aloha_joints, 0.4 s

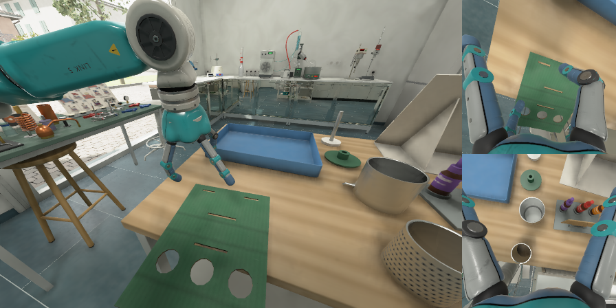R joints 43 64 -18 137 -113 106 14, 408 -296 266, 50 1 -87, -57 -75 -33, 126, tips 0 -105 99, 104 0 100, 0 104 100, -104 0 100. L joints 54 41 -55 115 -119 99 48, 413 156 105, 15 0 -99, 88 -45 13, 80, tips 0 48 124, 96 0 109, 0 -46 123, -96 0 109. Torso joints 518. Base. Head 13 30. Camera 164 21 287, 84 20 -50, 23 -97 0
[0.943, 0.710, -0.960, 2.006, -2.084, 1.733, 0.836, 0.64, 0.000, 0.048, 0.124, 0.096, 0.000, 0.109, 0.000, -0.046, 0.123, -0.096, 0.000, 0.109, 0.742, 1.115, -0.319, 2.396, -1.979, 1.847, 0.251, 1.00, 0.000, -0.105, 0.099, 0.104, 0.000, 0.100, 0.000, 0.104, 0.100, -0.104, 0.000, 0.100, 0.518, 0.000, 0.000, 0.000, 0.230, 0.525]

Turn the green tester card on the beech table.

[0.898, 0.480, -0.994, 1.729, -2.135, 1.714, 1.142, 0.62, 0.000, 0.046, 0.124, 0.097, 0.000, 0.108, 0.000, -0.047, 0.123, -0.096, 0.000, 0.107, 0.742, 1.115, -0.320, 2.396, -1.980, 1.847, 0.251, 1.00, 0.000, -0.105, 0.099, 0.105, 0.000, 0.099, 0.000, 0.105, 0.099, -0.105, 0.000, 0.099, 0.518, 0.000, 0.000, 0.000, 0.230, 0.525]
